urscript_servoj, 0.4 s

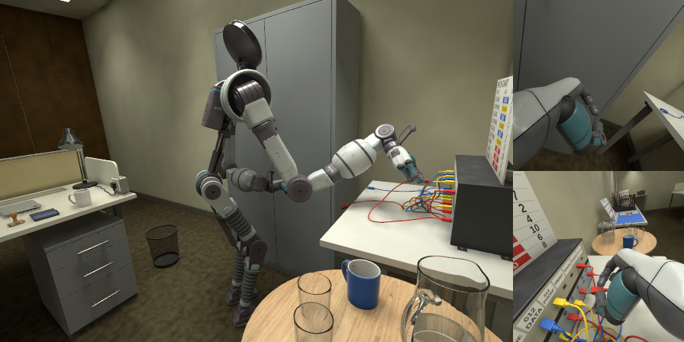R joints 40 13 22 103 -49 -107 114, 581 -672 932, 37 -53 -77, -84 -55 -3, 0, tips 22 45 133, 28 74 136, 9 55 80. L joints 19 21 -80 117 -64 -87 154, 345 -118 756, 68 -54 -49, -61 -79 1, 5, tips 24 -40 133, 26 -77 135, 8 -54 93. Torso joints 493. Base. Camera -305 -1346 1251, 30 92 -24, 94 -33 -7
servoj([0.6955, 0.2231, 0.3864, 1.7918, -0.8481, -1.8615, 1.9911]) # right
rq_move(255) # right
set_thumb([0.022, 0.045, 0.133]) # right
set_index([0.028, 0.074, 0.136]) # right
set_middle([0.009, 0.055, 0.080]) # right
servoj([0.3368, 0.3727, -1.4013, 2.0407, -1.1250, -1.5140, 2.6881]) # left
rq_move(244) # left
set_thumb([0.024, -0.040, 0.133]) # left
set_index([0.026, -0.077, 0.135]) # left
set_middle([0.008, -0.054, 0.093]) # left
set_torso([0.493])
set_base([0.000, 0.000, 0.0000])

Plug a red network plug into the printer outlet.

servoj([0.8578, 0.2245, 0.4429, 1.5427, -0.9693, -1.8412, 2.0993]) # right
set_thumb([0.027, 0.064, 0.122]) # right
set_index([0.031, 0.054, 0.125]) # right
set_middle([0.009, 0.055, 0.079]) # right
set_index([0.026, -0.077, 0.136]) # left
set_middle([0.008, -0.054, 0.092]) # left
set_base([0.000, 0.000, 0.0001])
